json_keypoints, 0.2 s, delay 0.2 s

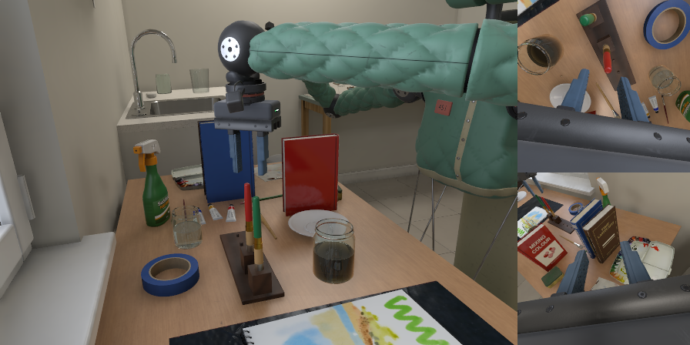R 558 -470 373, 74 52 -43, 58 -82 1, 45. L 853 161 227, 0 0 -100, 70 -72 0, 40. Base. Camera 1077 780 439, -34 -88 -32, -93 38 -4
{"right": {"points": [469.3, -532.0, 423.9, 539.6, -443.3, 372.6, 576.8, -496.1, 372.9]}, "left": {"points": [852.5, 161.2, 347.1, 873.6, 139.8, 227.1, 831.9, 182.6, 227.0]}, "base": [0.0, 0.0, 0.000]}

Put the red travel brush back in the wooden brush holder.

{"right": {"points": [468.7, -531.1, 424.6, 538.9, -442.4, 373.2, 576.2, -495.3, 373.6]}, "left": {"points": [784.1, 168.9, 407.1, 805.0, 147.5, 287.1, 763.3, 190.3, 287.1]}}
